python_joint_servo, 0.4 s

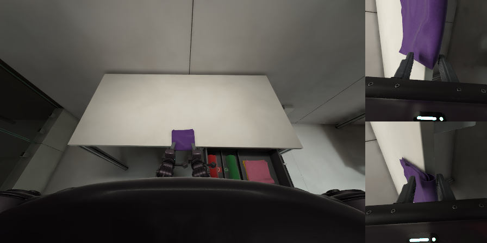R joints -18 16 -48 88 38 -10 -71, 395 -64 885, 84 11 -53, -53 1 -85, 39. L joints -22 11 -40 89 31 -8 -77, 397 54 886, 84 -13 -53, -53 1 -85, 46. Torso joints 944. Base. Head 0 58. Camera 121 0 1641, 53 0 -85, 0 -100 0
right.servo_j([-0.310, 0.277, -0.835, 1.543, 0.660, -0.183, -1.238])
right.gripper.move(0.039)
left.servo_j([-0.378, 0.195, -0.703, 1.556, 0.533, -0.139, -1.350])
left.gripper.move(0.046)
torso.move(0.944)
base.move(0.000, 0.000, 0.000)
head.move(0.000, 1.013)

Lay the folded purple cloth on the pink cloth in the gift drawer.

right.servo_j([-0.320, 0.283, -0.838, 1.559, 0.668, -0.181, -1.244])
right.gripper.move(0.025)
left.servo_j([-0.387, 0.198, -0.708, 1.563, 0.541, -0.130, -1.353])
left.gripper.move(0.032)
head.move(0.000, 1.012)
